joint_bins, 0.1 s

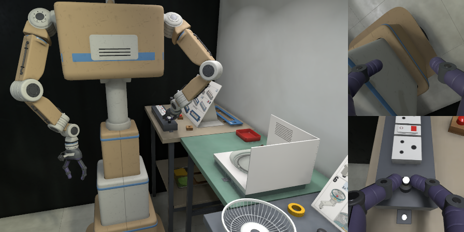R joints -45 34 -37 103 39 -6 116, 173 -315 930, 76 1 -65, 0 -100 -1, 8, tips 0 -13 146, 0 12 147. L joints -30 18 -41 73 -1 -46 -77, -57 225 757, -17 -2 -98, 53 84 -11, 58, tips 0 38 146, 0 -37 147. Torso joints 754. Base. Camera -1195 49 1454, 91 -26 -34, -27 -96 1

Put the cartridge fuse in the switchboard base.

128 128 128 128 128 128 128 65 128 117 128 128 139 128 128 128 128 128 128 128 128 119 128 128 128 128 128 128 128 128 128 128
